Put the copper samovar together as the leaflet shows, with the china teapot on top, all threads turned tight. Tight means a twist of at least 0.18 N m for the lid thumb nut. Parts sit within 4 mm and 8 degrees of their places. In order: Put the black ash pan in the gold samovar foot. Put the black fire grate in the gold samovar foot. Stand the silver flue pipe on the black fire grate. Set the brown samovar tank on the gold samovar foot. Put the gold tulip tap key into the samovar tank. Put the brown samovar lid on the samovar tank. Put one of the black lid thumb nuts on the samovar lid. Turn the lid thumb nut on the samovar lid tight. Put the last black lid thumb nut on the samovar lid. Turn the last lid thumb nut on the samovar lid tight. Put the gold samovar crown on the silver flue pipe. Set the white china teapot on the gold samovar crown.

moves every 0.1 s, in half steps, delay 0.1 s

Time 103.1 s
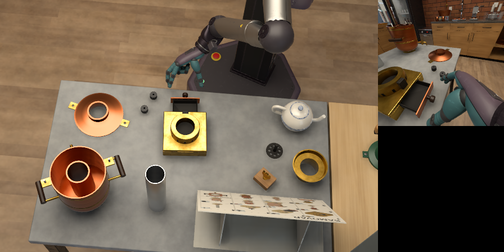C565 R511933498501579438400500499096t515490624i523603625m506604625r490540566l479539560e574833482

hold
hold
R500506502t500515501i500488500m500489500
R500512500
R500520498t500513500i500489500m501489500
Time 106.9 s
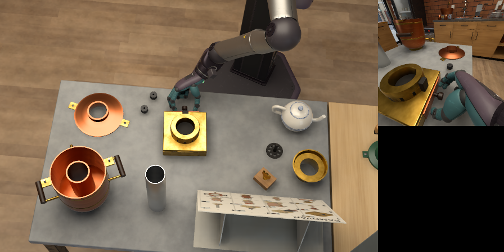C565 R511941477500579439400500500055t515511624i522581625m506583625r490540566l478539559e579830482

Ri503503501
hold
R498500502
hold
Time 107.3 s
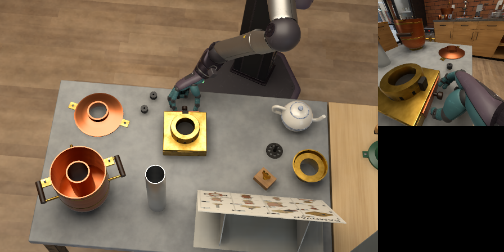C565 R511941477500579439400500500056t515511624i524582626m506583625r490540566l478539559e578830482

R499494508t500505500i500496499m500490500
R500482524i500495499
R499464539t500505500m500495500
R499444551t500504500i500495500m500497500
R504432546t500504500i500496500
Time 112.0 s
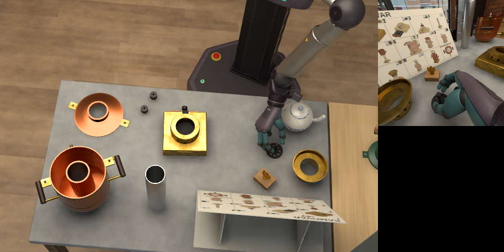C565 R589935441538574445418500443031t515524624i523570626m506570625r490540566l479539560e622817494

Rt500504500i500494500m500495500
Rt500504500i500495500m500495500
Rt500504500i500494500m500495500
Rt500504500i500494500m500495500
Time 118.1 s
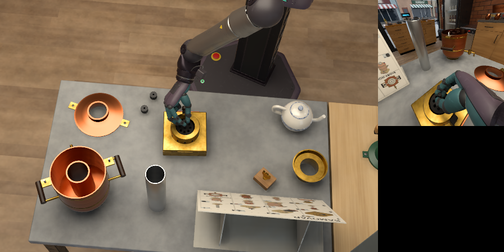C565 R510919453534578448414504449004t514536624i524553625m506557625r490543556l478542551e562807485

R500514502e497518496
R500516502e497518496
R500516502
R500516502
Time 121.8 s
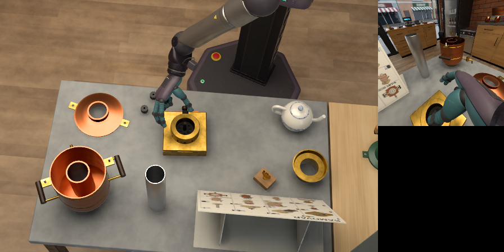C565 R502906451536576446414503448087t515495624i524598625m506598625r490540566l478539560e559798488

R412474396487496494500e441526510
R409474390485496495500e441540509
R409474388485496497500
R411476390485496497500
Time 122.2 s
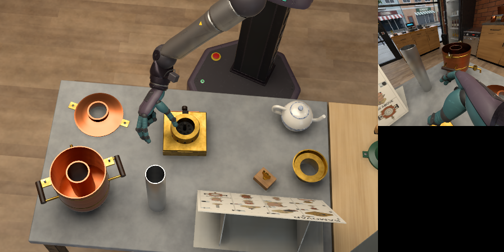C565 R490902435540571442416502446087t515495624i524598625m506598625r490540566l478539560e550801490

R418478393487496496500
R427480399487496496500
R450488413
R475494427491500497500
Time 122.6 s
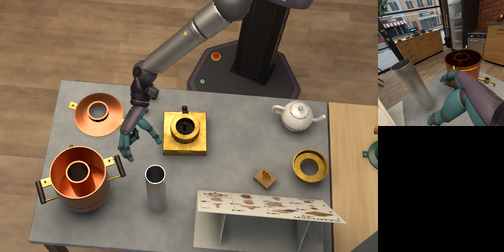C565 R478899418543566438418501443087t515495624i524598625m506598625r490540566l478539560e540809492

R498502443
R514504455e508530490
R515506471
hold
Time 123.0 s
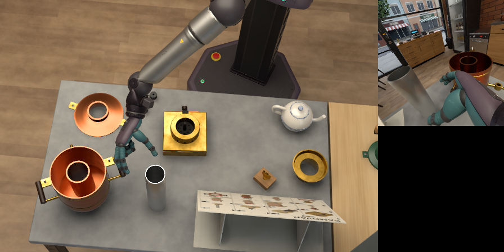C565 R477899409544564437418500443087t515495624i524598625m506598625r490540566l478539560e537815492

hold
hold
hold
R514504485
R527508467500500502500
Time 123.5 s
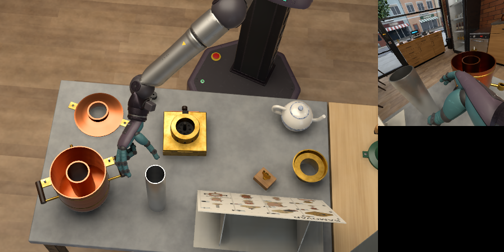C565 R477900407543564436417500444087t515495624i524598625m506598625r490540566l478539560e539816491

R540512448
R542514442
R541514446
R536514451
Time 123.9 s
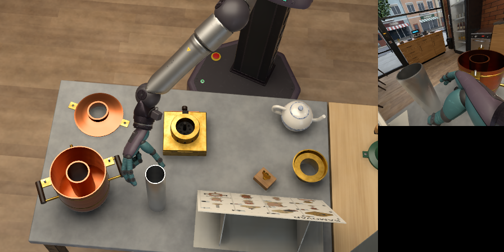C565 R483902400543564437418499443087t515495624i524598625m506598625r490540566l478539560e541819490

R531510460500500500500
R527508467
R517506479
hold
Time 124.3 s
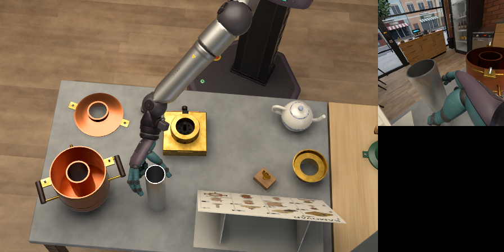C565 R488904393543564437418500443087t515495624i524598625m506598625r490540566l478539560e543822489

hold
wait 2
Rt500511500i500488500m500488500
hold
Rt500511500i500489500m500488500
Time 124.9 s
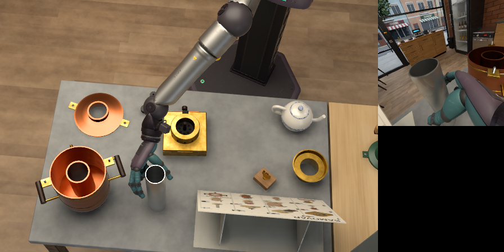C565 R488904392543564437418500443083t515498625i524595626m506596626r490540566l478539560e543823489

Rt500510500i500489500m500488500
Rt500510500i500488500m500488500
Rt500510500i500488500m500488500
Rt500505500i500499500m500498499
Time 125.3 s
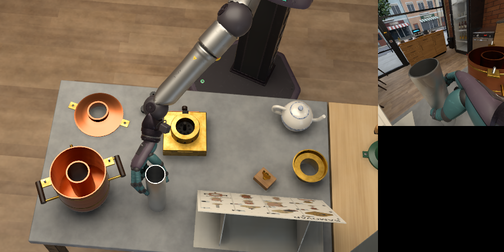C565 R488904392543564437418500443056t515510625i524581626m506580626r490540566l478539560e543823489

Rt501521497i499494499m500493497r500500498l501500498
Rt502536492i498487497m500486495r500500497
Rt503537491i498483497m500483495l501500497
Rt503538490i498479496m500479494r500500497
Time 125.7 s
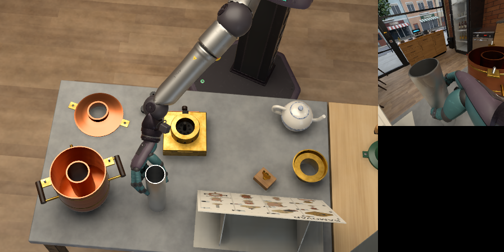C565 R488904392543564437418500443053t515512625i524581625m506580625r490540564l479539558e543823489

Rr500500497l501500498
Rl500500498
Rr500500497l500500498
hold
Rr500501497l500501498
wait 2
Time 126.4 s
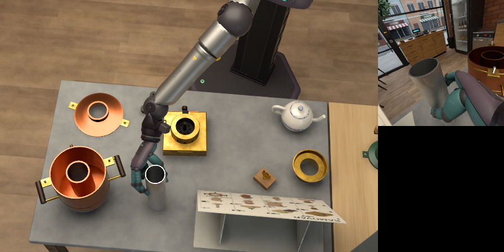C565 R488904392543564437418500443053t515512625i524580625m506580625r490541558l479540553e543823489

Rr499501498l500501498
R503496504
hold
Rr500502499l500501499
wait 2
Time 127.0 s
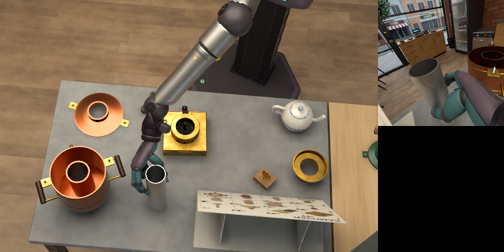C565 R488904392543564437418500443053t515512625i524580625m506580625r490543556l478542551e544823489

R501472504
R499448508
R500420520
R500404536500502500500e526418497
R504402558e535402504
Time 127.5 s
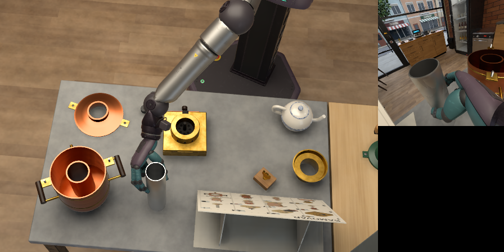C565 R488899393543564437417499444053t515512625i523580625m506580625r490543556l478542551e545818489

R512406577500502500500
R523414597500502500500
R532420614500504500500
R541426627
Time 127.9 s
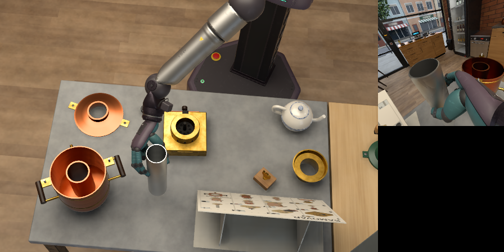C565 R489885403542564436417499445053t515512625i523580625m506580625r490543556l478542551e550802489

R548432634e549394534
R553440637500502498500e549402536
R557446638500502498500e547412538
R559456640500504498500t505538490m499479494e542418541
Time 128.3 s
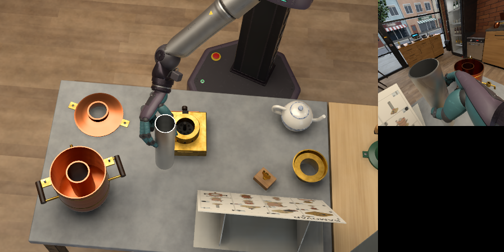C565 R495875422540565435416499447053t515512625i523580625m506580625r490543556l478542551e558785494

R561464639e536426542
R562478633e529440538
R558490620500502500500
R547504593
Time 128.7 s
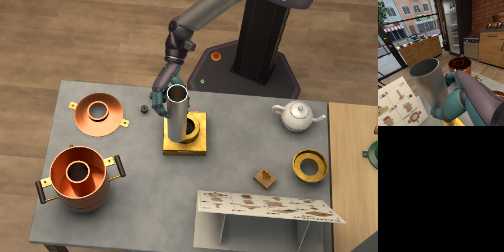C565 R504869442539564434414499449053t516512625i523580625m505579625r490543556l478542551e564773501

R532516565
R517528540
R508534521500500498500
R504528509
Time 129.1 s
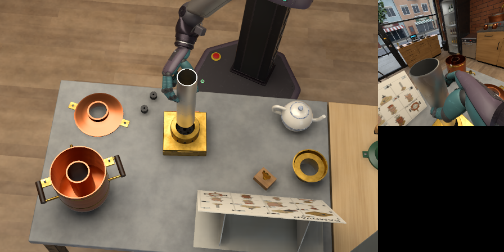C565 R510870454538564434414499449053t516512625i523580625m505579625r490543556l478542551e566770503

R501516506
hold
hold
hold
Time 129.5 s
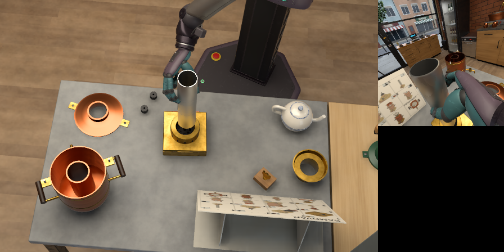C565 R510874455539564434414500449053t516512625i523580625m505579625r490543556l478542551e564773501

hold
R503506495505500503500
R506516487509500506500
R509524480512500510500e531518482
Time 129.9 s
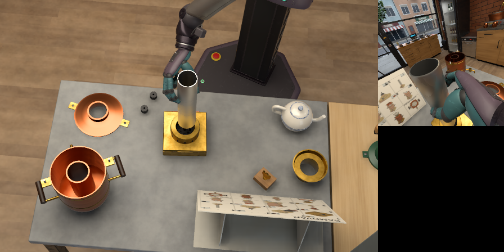C565 R510875455538565434414500449053t516512625i523580625m505579625r490543556l478542551e565773500

R511528480512500510500t502538490
R509528484510500510500
R506526491507500507500
hold
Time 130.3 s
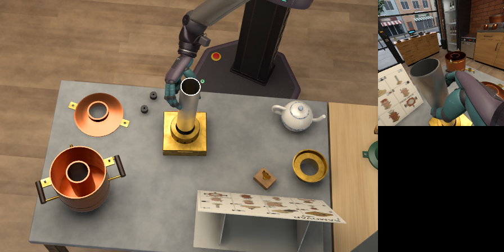C565 R512879452535570438414499449053t515512625i523580625m505579625r490543556l478542551e568775498

R500508500
hold
hold
hold
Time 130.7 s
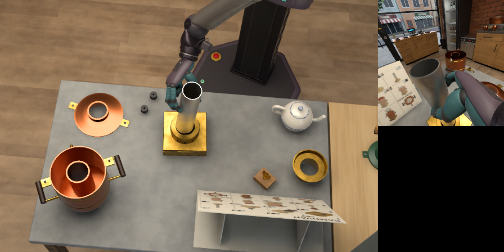C565 R512882451534572439414498449053t515512625i523580625m505579625r490543556l478542551e569777497

R501500504
R501504506
R501506506
R501508506
R501510504
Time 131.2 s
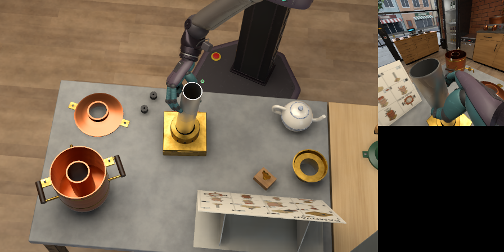C565 R512882451534572439414498449053t515512625i523580625m505579625r490543556l478542551e569778497

R502510502
R502512498
R500510500
R497508505498500498500
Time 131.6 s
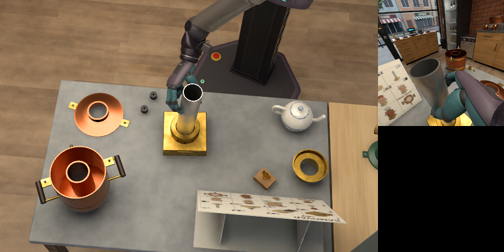C565 R513884451534572439414498449053t515512625i523580625m505579625r490543556l478542551e569779496

R494508511495500495500
R490508514493500495500
R491508516493500493500
R490506514493500495500
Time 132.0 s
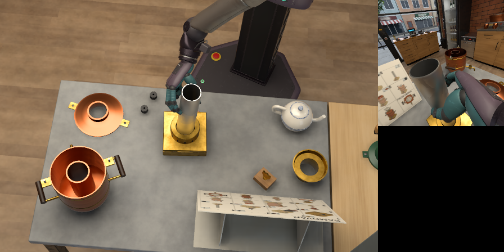C565 R512886452536570438414498449053t515512625i523580625m505579625r490543556l478542551e567781495

R490506514493500495500
R492510514493500495500
R494512511
R497512509
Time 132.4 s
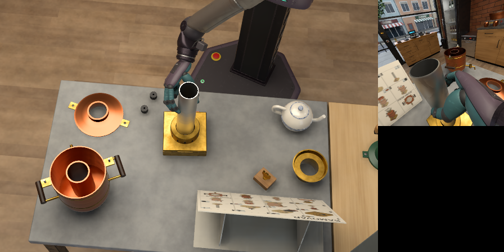C565 R510888453537567435414499449053t515512625i523580625m505579625r490543556l478542551e562784494

R499512506498500498500e494520491
R499514506
R497514507
hold
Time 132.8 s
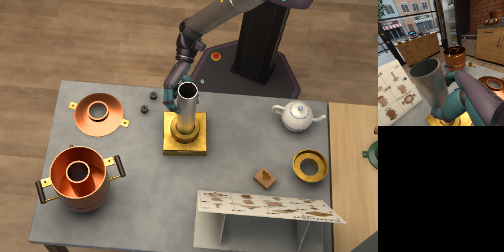C565 R510890454538566435414499449053t515512625i523580625m505579625r490543556l478542551e561786493

hold
R500498502
hold
hold
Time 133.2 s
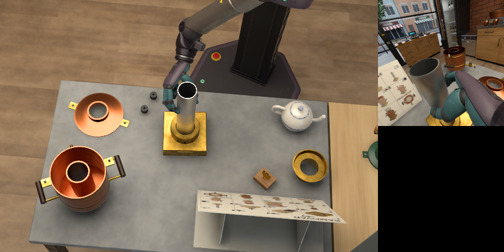C565 R510890454538565435414499449053t516512625i523580625m506579625r490543556l478542551e561787492

hold
R500498502
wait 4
R499498504
R500498502t501528495i499486498m500486497
Rt500508500i500496500m500496500
Rt500499500i500501500m500501500
Rt500497500i500503500m500503500
Rt500495500i500506500m500505500
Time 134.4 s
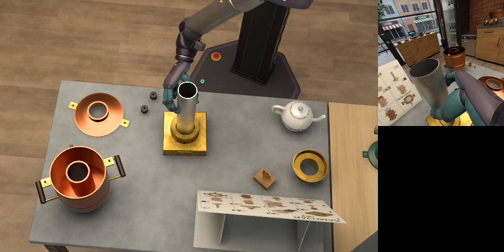C565 R510890454538566435414499449055t515510625i523580626m506580626r490543556l478542551e561786493

Rt500485499i500517500m500517500r500499502l500499501
Rt500488499i500513500m500513500r500498506l500499504
R499500504t500494499i500506499m501508499r500498505l500498504
Rt500501500r500497505l501498506
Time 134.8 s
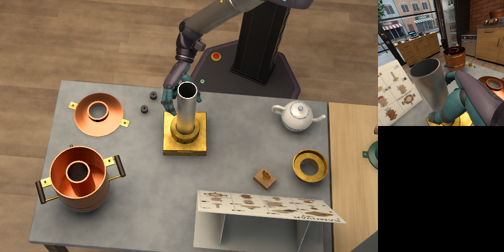C565 R510890454538566435414499449082t515498624i524595626m506594626r490542558l478541552e561786493

Ri500499500r500498504
Rl501499504
R500498502r500500502
hold
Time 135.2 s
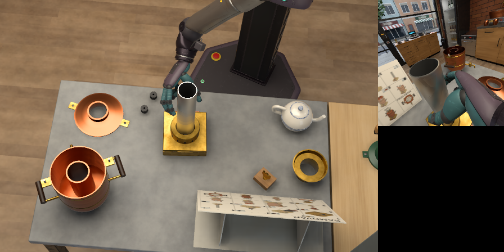C565 R510890454538566435414499449081t515499624i523595625m507595625r490539564l479539558e561786493

Rr500501501
Rr500501501
R497498507r500501501
R489494520
R480488538
R468480561
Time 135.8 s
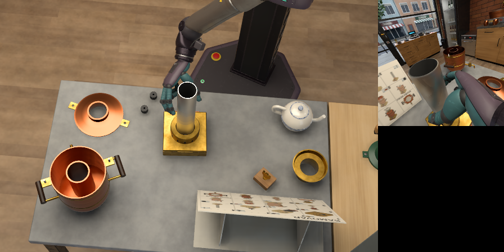C565 R510890455538566435414499449081t515499624i523594625m507595625r490540566l479539559e561786493

R458476574e460492515
R457476577e458494516
R463480567e464496513
R476486547
